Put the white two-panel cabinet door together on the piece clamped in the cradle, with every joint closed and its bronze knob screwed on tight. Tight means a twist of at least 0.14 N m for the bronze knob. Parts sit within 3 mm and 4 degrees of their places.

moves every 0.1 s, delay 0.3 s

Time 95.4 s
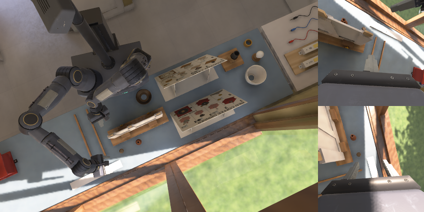C582 R423828209528596492528484405072e350756266 L411826267496585447424463447000e469725320

R460538473494497535500
R463535475496497533500e539530484
R471526481497498526500
R481517488498499518500
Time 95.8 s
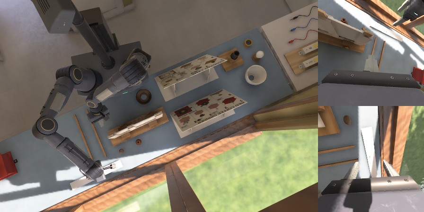C582 R405846196478596482539491408072e367762260 L411826267496585447424463447000e469725320

R490507494498499510500
hold
hold
hold
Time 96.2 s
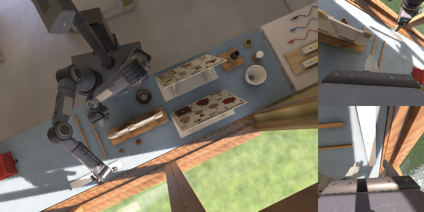C582 R396854190453585478543500410072e377771257 L411826267496585447424463447000e469725320

hold
R500499501
R499500500
hold
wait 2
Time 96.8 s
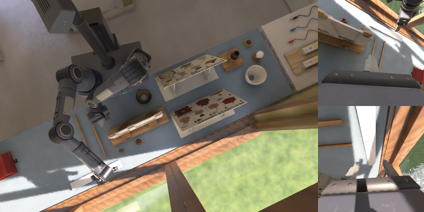C582 R396854190453585477543500410072e377771257 L411826267496585447424463447000e469725320

R498511500
R495524499500501500500
R492534498
R491538498
